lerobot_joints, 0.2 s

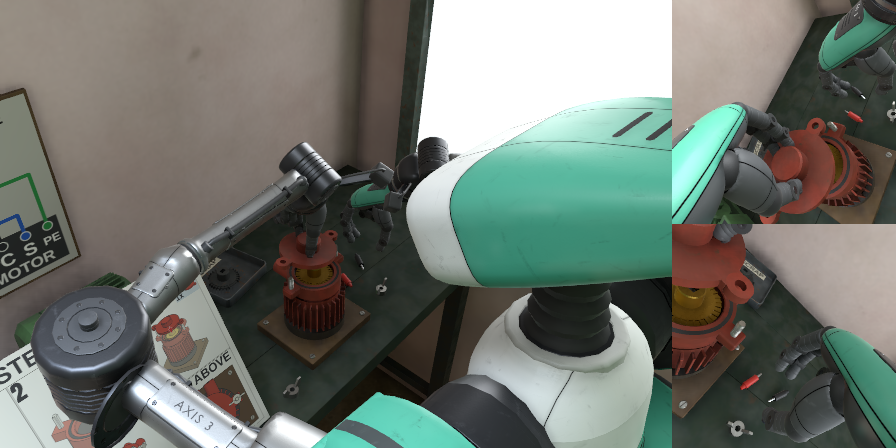R joints 67 72 -61 122 -120 64 -143, 502 -233 911, 0 0 -100, 97 25 -1, 41, tips 15 19 125, 24 75 126, 6 74 125, -10 40 66, -21 39 59. L joints 107 22 -89 104 69 -70 55, 492 -81 997, 0 1 -100, -86 51 0, 31, tips 14 -25 124, 24 -71 126, 5 -70 125, -10 -43 56, -22 -42 51. Torso joints 219. Base. Camera -48 386 1584, 57 -55 -61, -69 -72 2
{"right_j1.pos": 67.2, "right_j2.pos": 72.0, "right_j3.pos": -60.5, "right_j4.pos": 121.7, "right_j5.pos": -119.6, "right_j6.pos": 63.6, "right_j7.pos": -143.4, "right_grip.pos": 42, "right_thumb_x.pos": 15.4, "right_thumb_y.pos": 18.8, "right_thumb_z.pos": 124.6, "right_index_x.pos": 23.8, "right_index_y.pos": 74.7, "right_index_z.pos": 125.7, "right_middle_x.pos": 6.2, "right_middle_y.pos": 74.1, "right_middle_z.pos": 125.0, "right_ring_x.pos": -9.7, "right_ring_y.pos": 40.0, "right_ring_z.pos": 65.6, "right_little_x.pos": -21.1, "right_little_y.pos": 39.0, "right_little_z.pos": 59.2, "left_j1.pos": 106.9, "left_j2.pos": 22.3, "left_j3.pos": -88.9, "left_j4.pos": 103.6, "left_j5.pos": 68.5, "left_j6.pos": -69.7, "left_j7.pos": 55.4, "left_grip.pos": 32, "left_thumb_x.pos": 13.9, "left_thumb_y.pos": -24.7, "left_thumb_z.pos": 124.0, "left_index_x.pos": 23.6, "left_index_y.pos": -71.2, "left_index_z.pos": 125.6, "left_middle_x.pos": 5.2, "left_middle_y.pos": -70.4, "left_middle_z.pos": 125.1, "left_ring_x.pos": -10.1, "left_ring_y.pos": -43.4, "left_ring_z.pos": 55.7, "left_little_x.pos": -22.0, "left_little_y.pos": -42.0, "left_little_z.pos": 50.9, "t1.pos": 219.2, "forward.pos": 0.0, "left.pos": 0.0, "turn_left.pos": 0.0}

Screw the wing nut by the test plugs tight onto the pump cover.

{"right_j1.pos": 61.2, "right_j2.pos": 76.0, "right_j3.pos": -63.2, "right_j4.pos": 123.1, "right_j5.pos": -124.1, "right_j6.pos": 55.5, "right_j7.pos": -142.8, "right_grip.pos": 42, "right_thumb_x.pos": 15.5, "right_thumb_y.pos": 18.2, "right_thumb_z.pos": 124.6, "right_index_x.pos": 23.8, "right_index_y.pos": 74.5, "right_index_z.pos": 125.7, "right_middle_x.pos": 6.3, "right_middle_y.pos": 74.1, "right_middle_z.pos": 125.0, "right_ring_x.pos": -9.8, "right_ring_y.pos": 40.0, "right_ring_z.pos": 65.8, "right_little_x.pos": -21.6, "right_little_y.pos": 39.0, "right_little_z.pos": 58.3, "left_j1.pos": 104.8, "left_j2.pos": 19.8, "left_j3.pos": -90.3, "left_j4.pos": 101.5, "left_j5.pos": 65.6, "left_j6.pos": -67.5, "left_j7.pos": 55.8, "left_grip.pos": 17, "left_thumb_x.pos": 17.6, "left_thumb_y.pos": -57.5, "left_thumb_z.pos": 111.2, "left_index_x.pos": 21.4, "left_index_y.pos": -52.6, "left_index_z.pos": 120.4, "left_middle_x.pos": 5.9, "left_middle_y.pos": -54.6, "left_middle_z.pos": 118.5, "left_ring_x.pos": -10.2, "left_ring_y.pos": -43.6, "left_ring_z.pos": 55.4, "left_little_x.pos": -21.3, "left_little_y.pos": -41.2, "left_little_z.pos": 50.8, "t1.pos": 219.9, "forward.pos": 0.0, "left.pos": 0.0, "turn_left.pos": 0.0}
